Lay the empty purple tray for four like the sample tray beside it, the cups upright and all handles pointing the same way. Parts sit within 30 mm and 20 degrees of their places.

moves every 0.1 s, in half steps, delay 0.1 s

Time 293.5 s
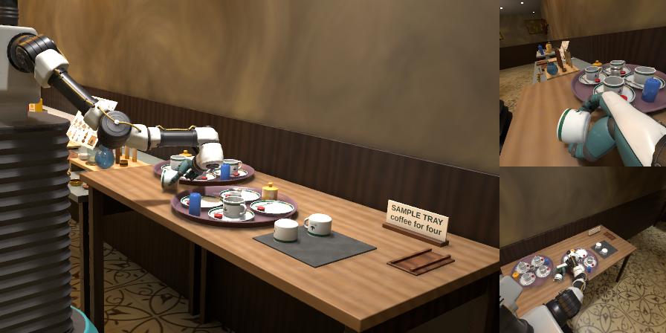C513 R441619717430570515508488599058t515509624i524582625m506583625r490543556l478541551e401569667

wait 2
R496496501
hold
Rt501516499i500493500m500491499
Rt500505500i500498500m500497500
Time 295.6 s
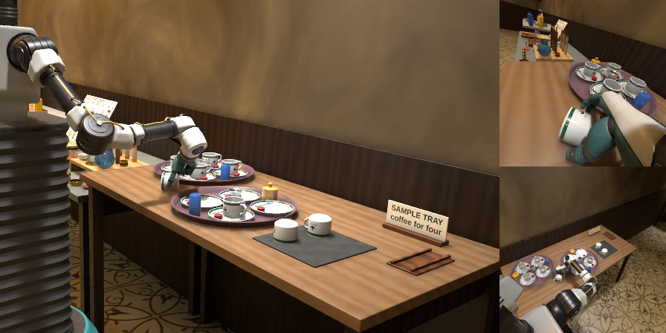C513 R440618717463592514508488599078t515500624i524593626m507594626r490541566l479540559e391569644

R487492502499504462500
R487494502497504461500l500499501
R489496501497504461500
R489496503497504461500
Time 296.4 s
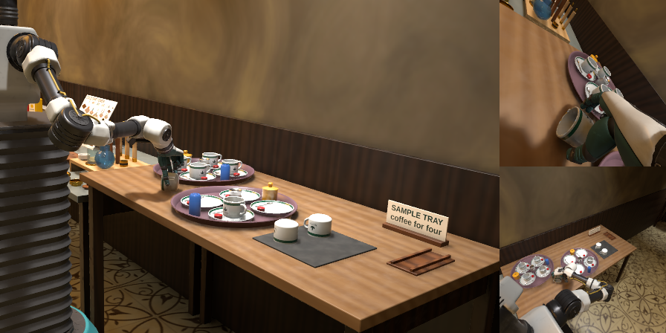C513 R438617717519598510509488599078t515501624i524593626m507594626r490540566l478539560e379564626

R489506503497504461500
R491506503497506461500
R491508503496506459500
R491508503495504461500
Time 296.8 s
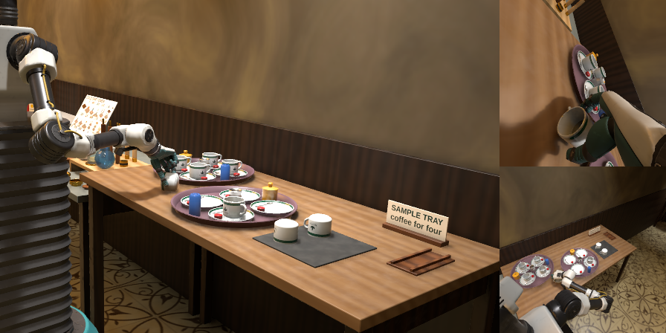C513 R437618717545589508509487599078t515501624i524593626m507594626r490540566l478539560e364575628

R491508503495504461500
R493508504496504463500
R493506502497504476500
R498502501499502489500
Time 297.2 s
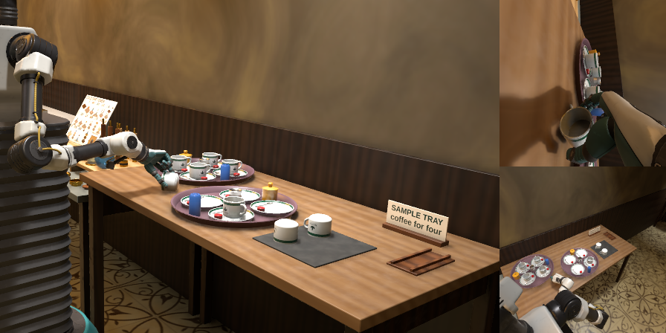C513 R436620717568573504508487599078t515501624i524593626m507594626r490540566l478539560e346585636

hold
R501498502t500505500i500496500m500496500
Rt500512500i500489500m500488500
Rt500512500i500489500
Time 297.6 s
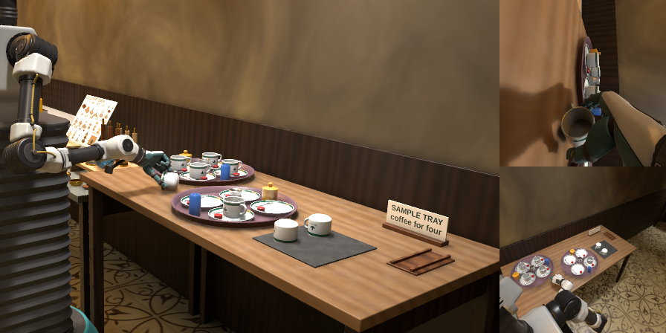C513 R436620717571570503509487599076t515501624i524592626m507593626r490540566l479539560e343587638

Rt500501500i499500500m500497500
Rt500504500i499500500m500501499r500500499l500501499
Rt501512500i499495500m500497499r500500497l501500498
Rt501520498i500491499m499492498l501500497
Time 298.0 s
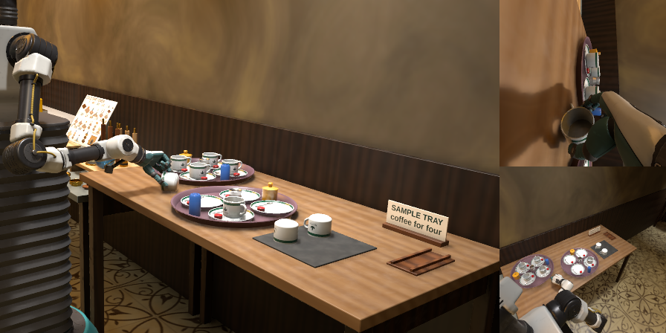C513 R435620717571570503509487599062t515509625i523586626m507585625r490540565l478539559e343587638

Ri500491500r500500497l501501497
Rt501520497i500487499m500489498r500500497l501501497
Rr500500497
Ri499487499r500500497l500500498
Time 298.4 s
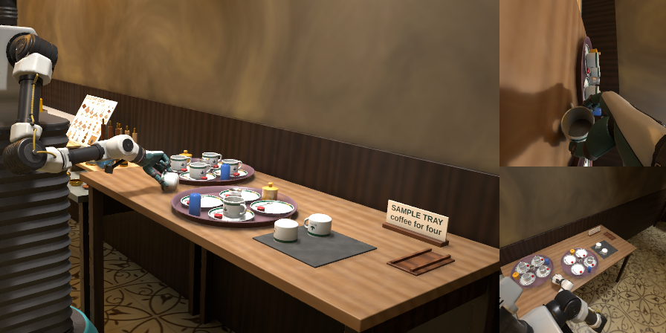C513 R436620717571570503509487599058t515511624i524585625m507584625r490540561l479540555e343587638

Rr500500497l500500498
hold
R501500502r500501498l500501498
R503500503
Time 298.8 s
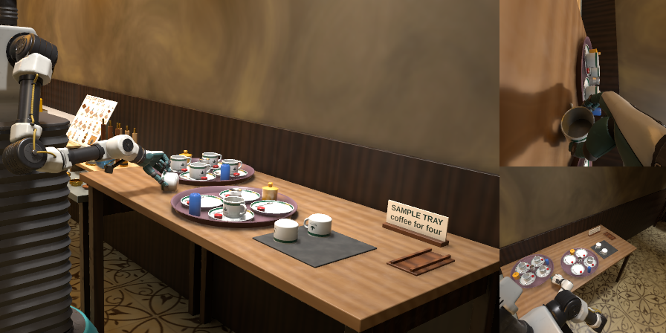C513 R436620717571570503509487599058t515511624i524585625m507584625r490540558l479540553e343587638

hold
Rm499490499r500501499l500501499
hold
hold
R499484502500502500500r499501499
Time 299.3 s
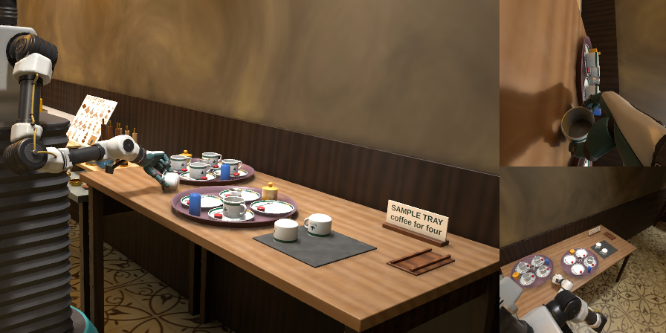C513 R436620718571570503509487599058t515511624i523585625m506584625r490541557l478542551e344587638

R500468500504504501500
R503458497513512500500
R505458491521522500500
R503458489525526499500
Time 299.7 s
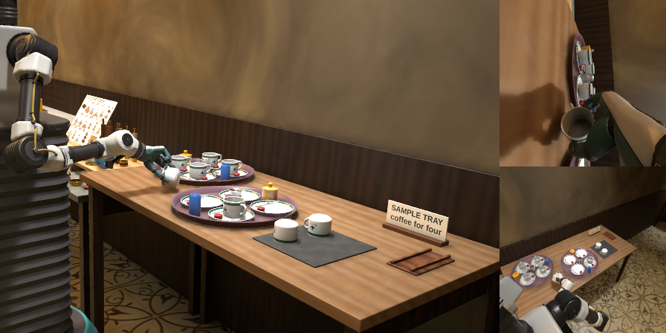C513 R437615717571570503515481597058t515511624i523585625m506584625r490542556l478542551e345585636

R503458489527528500500
R505460491529528500500
R507460492529528500500
R507460492527528500500
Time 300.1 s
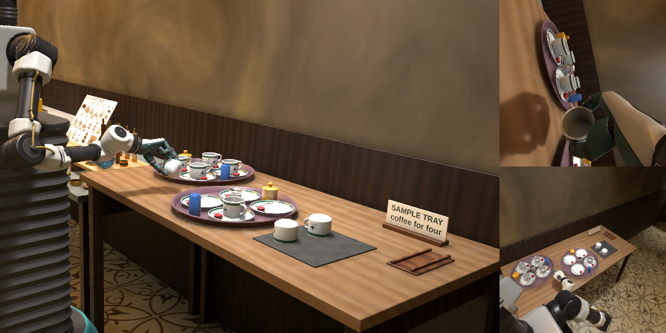C513 R438606714571570503534462586058t515511624i523584625m506583625r490542556l478542551e345582632

R507460490527528500500
R507462490529528500500
R509466490529528500500
R515470492529528502500
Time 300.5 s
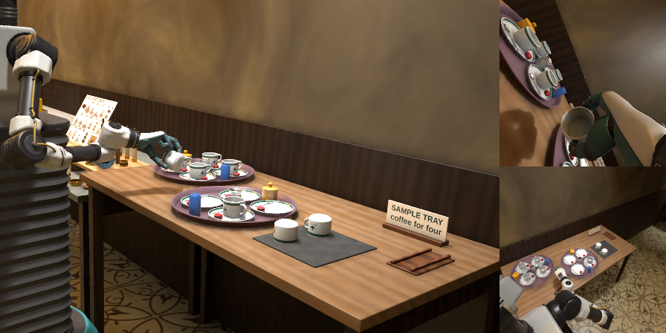C513 R440598710571570502552445566058t515511624i523584625m506583625r490542556l478542551e347580629

R519472493529528502500
R521476494527530500500
R525482493527530500500
R529486494527528500500
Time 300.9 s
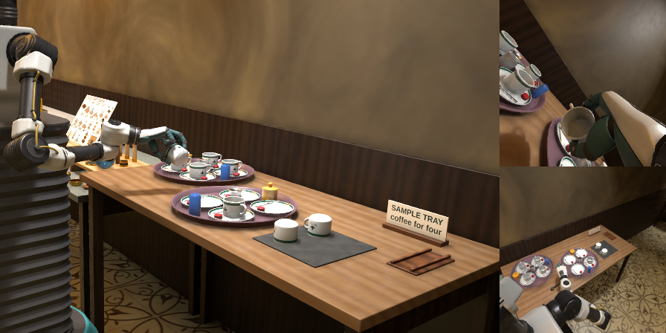C513 R444594708571570502563435544058t515511624i523584625m506583625r490542556l478542551e347582632

R533490495527528500500t500521497i499489499m500491498r500501499
R535492496527528500500
R537496496527528502500
R539496497527528502500
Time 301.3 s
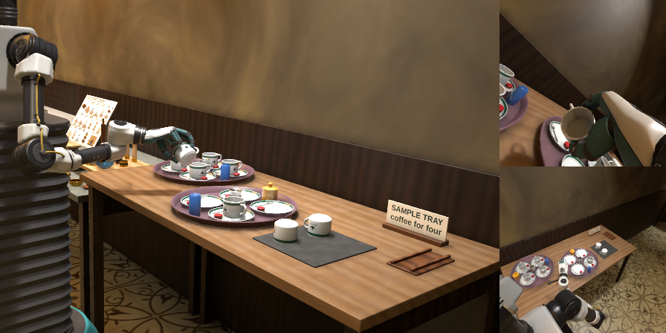C513 R451592707571570502569430516058t514511624i523584625m506583625r490543556l478542551e349587640

R539498497527528500500
R537496495527528500500
R537496495527528500500
R537496496527528500500
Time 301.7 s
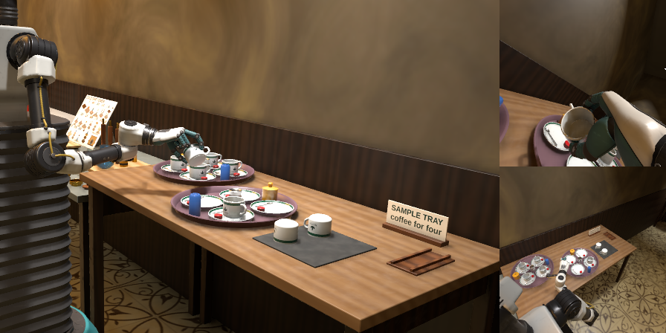C513 R460592705571570502570430484058t514511624i523584625m506583625r490543556l478542551e354592652

R539496497527528500500
R537496496527528502500
R537496495527528502500
R537496495527528500500
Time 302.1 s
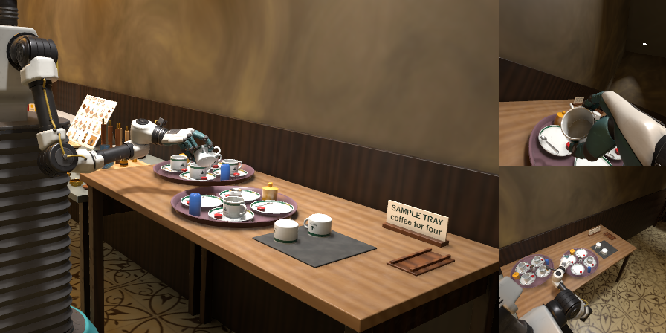C513 R468592704571571502565436459058t514511624i523584625m506583625r490543556l478542551e359593659

R537496495527528500500
R537496496527528500500
R537496496529528500500
R537496495529528500500
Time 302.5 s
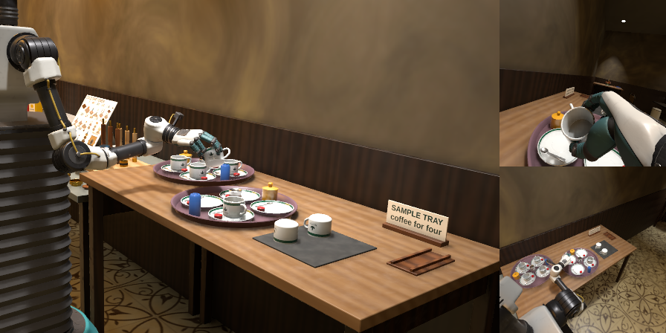C513 R476593703571570502554447435058t514511624i523584625m506583625r490543556l478542551e367592669

R537496495527528502500
R537496495527528502500
R537496495527528500500
R537494495527528500500t503521497
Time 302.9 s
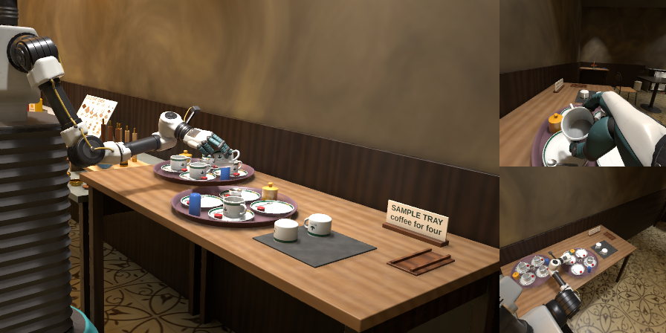C513 R485593702571571502539463416058t514511624i523584625m506583625r490543556l478542551e376589677

R535494494527528500500
R535494494527528500500
R535496494527528502500
R533500493527526502500
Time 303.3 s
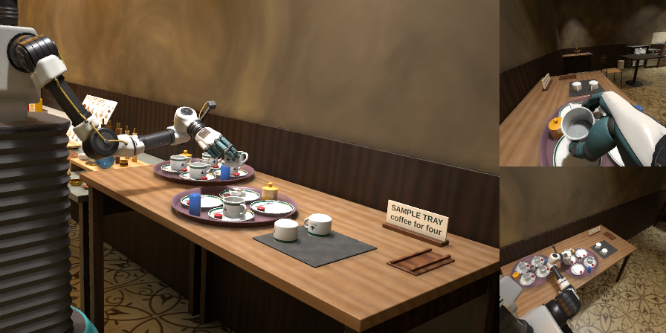C513 R494593700571571501518484403058t515511624i523584625m506583625r490543556l478542551e387582687

R529508494525522501500
R522524496519518499500
R515538498513514500500
R507556498506508500500
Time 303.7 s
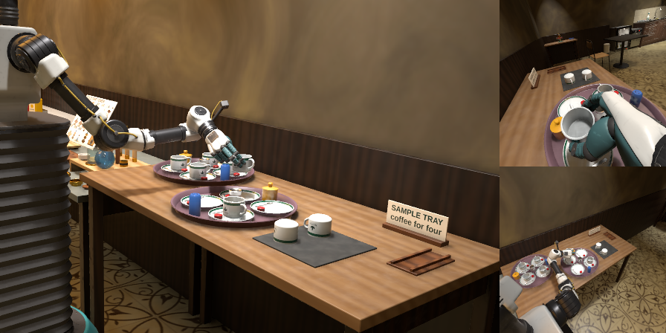C513 R500599700571571502504498400058t515511624i523584625m506583625r490543556l478542551e393577692

R502566501
R498570501502500501500
R496564501
R496546499
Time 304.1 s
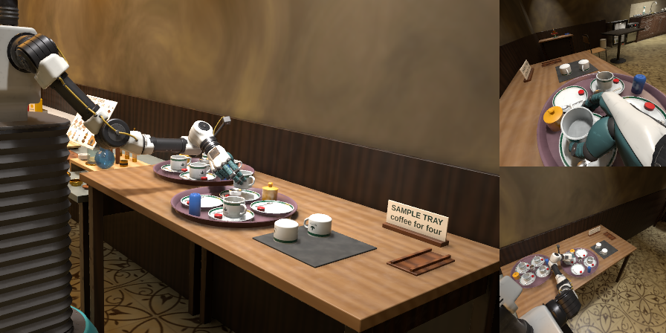C513 R501612700570571502503500400058t515511624i523584625m506583625r490543556l478542551e392577694

R496526499
R498508501
hold
hold
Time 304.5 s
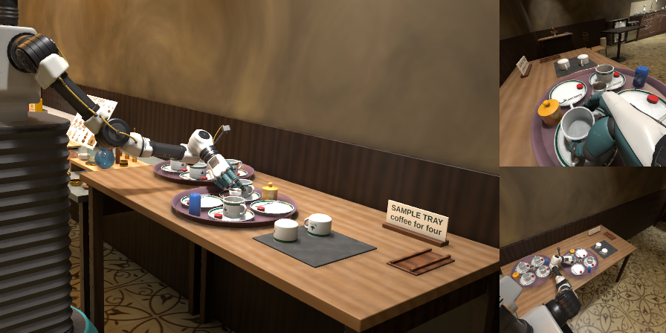C513 R501618700570571502503500400058t515511624i523584625m506583625r490543556l478542551e392577695

R496496499
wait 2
R496494499
R495492496
hold
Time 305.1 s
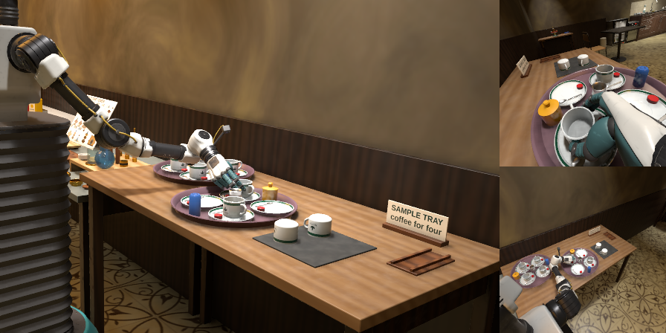C513 R500618699570571502503500400058t515511624i523584625m506583625r490543556l478542551e392577695

hold
hold
Rt501513499i500493500m500494499
Rt500502500i500499500m500499500
Rt500498500i500502500m500502500
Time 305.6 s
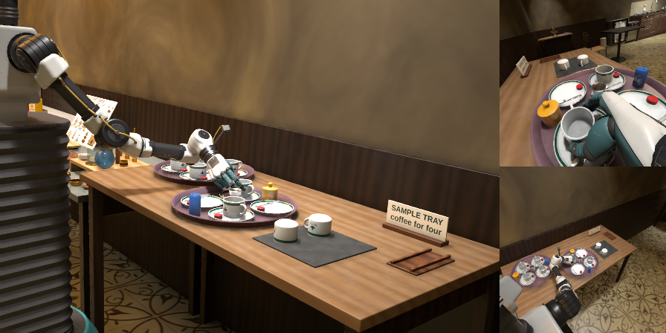C513 R500618699570571502503500400059t515510624i523585625m506584625r490543556l478542551e392577695

Rt500497500i500504500m500504500
Rt500492500i500508500m500508500r500499501l500499501
Rt500491500i500508500m500508500r500499502l500500503
Rt500494500i500504500r500498506l500499504
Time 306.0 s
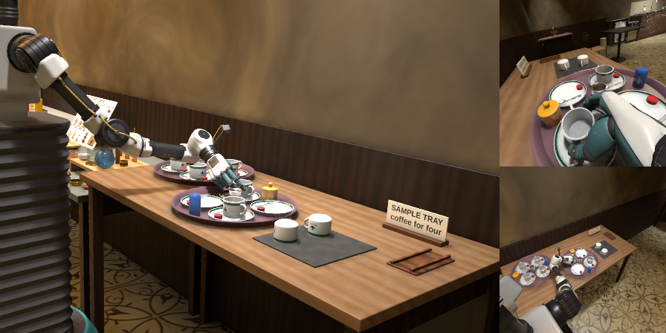C513 R500617699570571502503500400071t515504624i523591625m506590625r490542556l478541552e392577695

Rm500502500r500499504
R498488501l501498504
R498468501r500498503
R498442501t501495500i500505500m500505500r500498503l501499503
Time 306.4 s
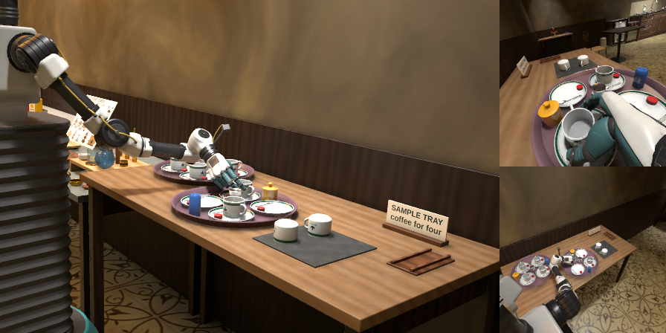C513 R500616699570571502503500400078t514500624i523593625m506593625r490541561l478540556e392577695

R496418501500496500500r500499503
R490416499500490500500t500496500l500500502
R479444500500480500500t500499500r500501501
R472476502500470500500r500501501
